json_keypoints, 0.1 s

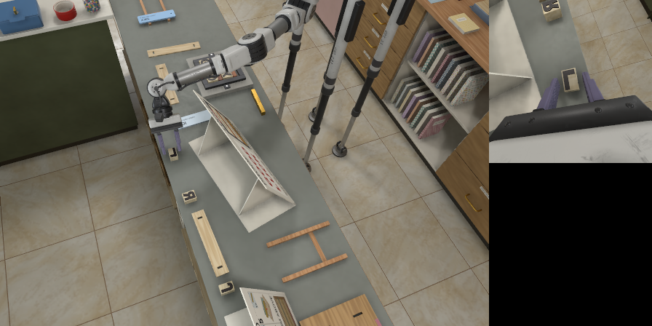R 927 327 31, 9 67 -74, 99 -13 1, 44. Base. Camera 1071 1142 1212, -26 -47 -84, -91 42 4
{"arm": {"points": [915.9, 247.4, 119.8, 895.2, 331.3, 30.6, 958.8, 323.3, 31.3]}, "base": [0.0, 0.0, 0.000]}

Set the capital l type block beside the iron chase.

{"arm": {"points": [916.2, 254.0, 112.0, 898.8, 337.6, 22.8, 956.0, 330.4, 23.5]}, "base": [0.0, 0.1, 0.000]}
